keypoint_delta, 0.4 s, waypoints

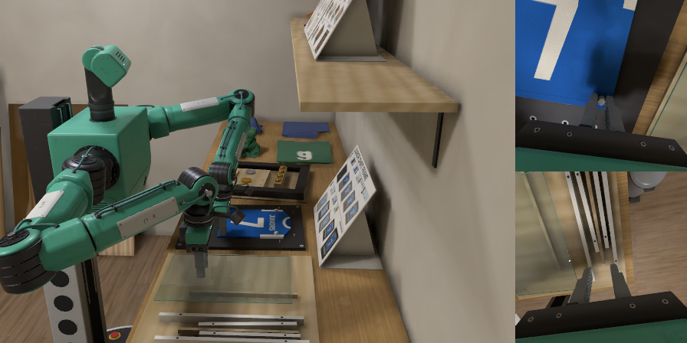R -134 631 1006, -1 100 1, -5 1 -100, 30. L -123 799 1506, 0 100 0, -3 0 -100, 13. Base. Camera 831, 0 36 93, 100 1 0

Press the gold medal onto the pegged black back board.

R500499501500501499500501499 L500499500499499488499499513 B500500500
